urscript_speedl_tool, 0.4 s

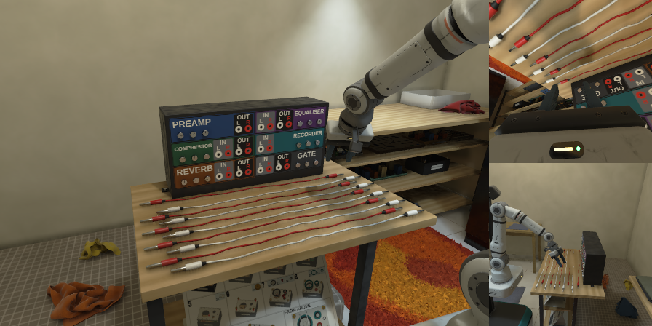R 265 296 838, -2 84 54, -100 -5 4, 47. Base. Camera 422, 0 35 94, 100 1 0

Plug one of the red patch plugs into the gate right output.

speedl(in_tool([-0.122, -0.047, 0.223, 0.27, -0.15, 0.54]), a=5)
rq_move(163)
set_base([0.000, 0.000, 0.000])
